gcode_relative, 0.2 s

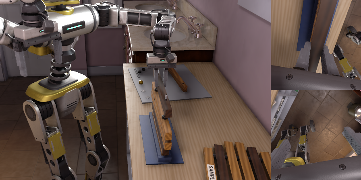R 336 -322 437, 0 0 -100, 0 -100 0, 110. L 452 130 244, 3 -4 -100, -74 -67 0, 22. Base. Camera 1054 -799 778, -55 70 -46, 78 62 1

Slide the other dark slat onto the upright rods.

T2 G91 G1 X0.2 Y-0.3 Z-21.0 A0.0 B0.0 C0.0 S16.0
